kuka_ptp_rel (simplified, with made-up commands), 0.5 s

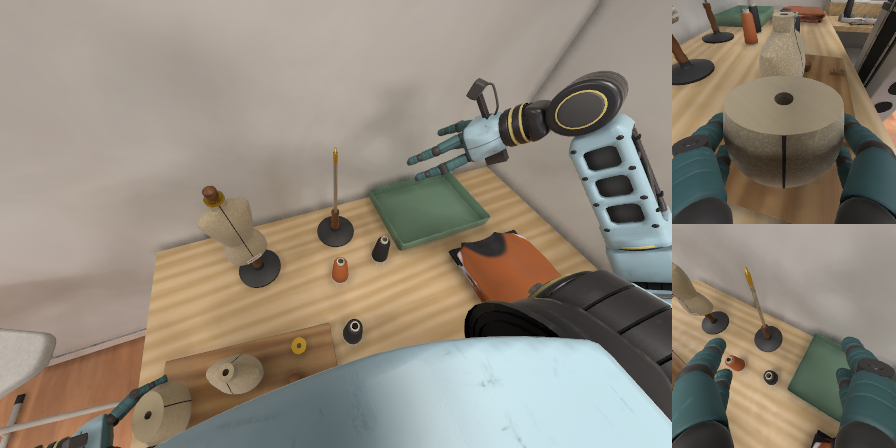R joints -19 59 46 130 88 -81 81, 431 -347 425, 61 36 -70, 50 -86 0, 112, tips 19 -66 131, 19 66 131, -19 66 131, -19 -66 131. L joints -42 36 26 83 106 -94 -35, 186 360 86, 11 -88 -47, -99 -13 0, 106, tips 19 60 132, 19 -62 132, -19 -63 131, -19 62 132. Torso joints 800. Base. Head -19 55. Camera 119 -23 730, 54 -18 -82, -32 -95 0

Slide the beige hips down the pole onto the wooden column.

L: PTP_REL {A1 0.34, A2 2.40, A3 4.45, A4 13.84, A5 4.65, A6 4.13, A7 18.33}
L: GRIP(90.7)
